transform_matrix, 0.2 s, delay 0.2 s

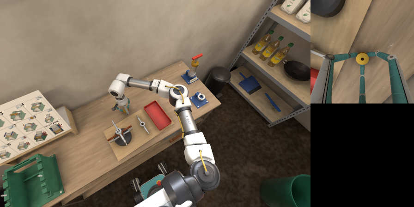R 647 -62 19, -1 0 -100, 100 4 -1, 35, tips 0 -23 199, 21 12 199, -20 12 199. Camera 134 -37 1001, 41 -22 -88, -48 -88 0
matrix: -0.044 0.999 -0.006 0.647 0.999 0.044 -0.001 -0.062 -0.001 -0.006 -1.000 0.019; gripper: 0.035; thumb: 0.000 -0.023 0.199; index: 0.021 0.012 0.199; middle: -0.020 0.012 0.199

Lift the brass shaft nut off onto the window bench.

matrix: -0.044 0.999 -0.003 0.647 0.999 0.044 -0.001 -0.062 -0.001 -0.003 -1.000 0.016; gripper: 0.020; thumb: 0.000 -0.006 0.194; index: -0.004 -0.002 0.190; middle: 0.005 -0.003 0.189
